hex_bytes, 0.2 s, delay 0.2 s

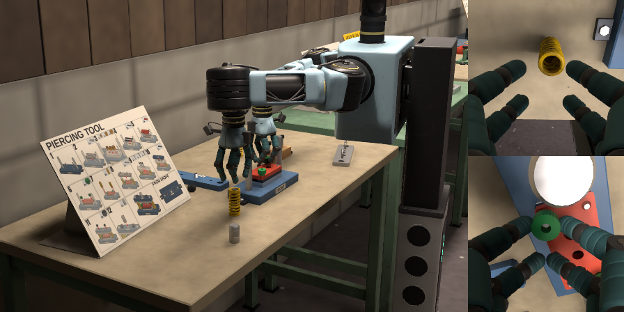R 80 579 1812, 0 100 0, 63 0 -78, 19, tips 19 -18 131, 19 18 131, -19 8 128, -19 -8 128. L -4 545 1571, 1 100 0, 52 0 85, 33, tips 19 25 131, 19 -25 131, -19 -25 131, -19 25 131. Base. Camera 665, 0 30 95, 100 1 0

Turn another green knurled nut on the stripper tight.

8057C58028047F8B51F3F7FF7D980A7F38428198007FC7F88008037F8800800800800800800B31800800800800800800800800800800800800800800800
